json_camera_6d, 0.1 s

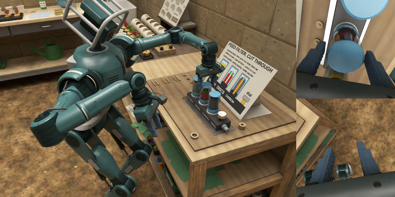R 31 114 904, 37 83 41, -35 53 -77, 39. L 303 -64 1284, 5 83 56, -93 24 -28, 66. Base. Camera 834, -4 -83 -55
{"right": {"position": [0.031, 0.114, 0.904], "rotation": [0.862, -0.139, -0.487, -0.349, 0.534, -0.770], "gripper": 0.039}, "left": {"position": [0.303, -0.064, 1.284], "rotation": [0.363, 0.505, -0.783, -0.930, 0.240, -0.277], "gripper": 0.066}, "base": [0.000, 0.000, 0.000]}

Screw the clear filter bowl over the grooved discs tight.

{"right": {"position": [0.031, 0.114, 0.903], "rotation": [0.862, -0.139, -0.487, -0.349, 0.534, -0.770], "gripper": 0.039}, "left": {"position": [0.303, -0.065, 1.284], "rotation": [0.769, 0.324, -0.552, -0.638, 0.455, -0.622], "gripper": 0.066}, "base": [0.000, 0.000, 0.000]}
